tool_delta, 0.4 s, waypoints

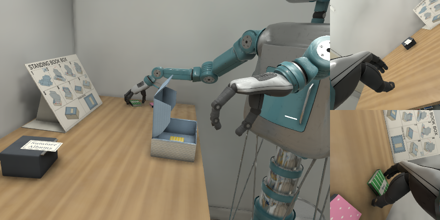R -138 422 1366, -15 91 38, -93 0 -38, 78, tips 15 0 125, 22 93 126, 5 93 125. L 151 184 478, -31 95 -4, 94 31 14, 42, tips 15 -18 124, 21 -76 125, 4 -75 126. Base. Camera 439, 3 32 95, 100 -8 0

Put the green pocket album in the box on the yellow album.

R499499499500500500491t500505500i500496500m500495500 L500500500500500500501t500501500i500499500m500500500
